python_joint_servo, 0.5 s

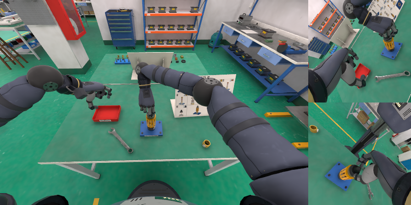R joints 84 -5 -95 48 114 -110 -134, 497 22 206, 0 -1 -100, -98 -18 0, 30, tips 15 24 124, 24 69 125, 6 69 125, -10 40 66, -22 40 59. L joints 55 69 -44 127 73 -73 23, 466 240 308, 0 0 -100, -87 49 0, 38, tips 15 -10 114, 15 -83 115, 7 -44 74, -10 -40 66, -21 -39 60. Torso joints 774. Base. Head 0 48. Camera 129 2 684, 67 0 -74, 0 -100 0
right.servo_j([1.468, -0.082, -1.651, 0.835, 1.990, -1.922, -2.341])
right.gripper.move(0.030)
right.move_thumb(0.015, 0.024, 0.124)
right.move_index(0.024, 0.069, 0.125)
right.move_middle(0.006, 0.069, 0.125)
right.move_ring(-0.010, 0.040, 0.066)
right.move_little(-0.022, 0.040, 0.059)
left.servo_j([0.966, 1.196, -0.770, 2.214, 1.279, -1.281, 0.408])
left.gripper.move(0.038)
left.move_thumb(0.015, -0.010, 0.114)
left.move_index(0.015, -0.083, 0.115)
left.move_middle(0.007, -0.044, 0.074)
left.move_ring(-0.010, -0.040, 0.066)
left.move_little(-0.021, -0.039, 0.060)
torso.move(0.774)
base.move(0.000, 0.000, 0.000)
head.move(0.001, 0.837)

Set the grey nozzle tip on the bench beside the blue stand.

right.servo_j([1.425, 0.300, -1.574, 1.295, 2.075, -1.290, -1.327])
right.move_index(0.024, 0.068, 0.125)
right.move_middle(0.006, 0.068, 0.125)
left.servo_j([0.964, 1.198, -0.770, 2.214, 1.279, -1.278, 0.407])
left.move_ring(-0.010, -0.040, 0.065)
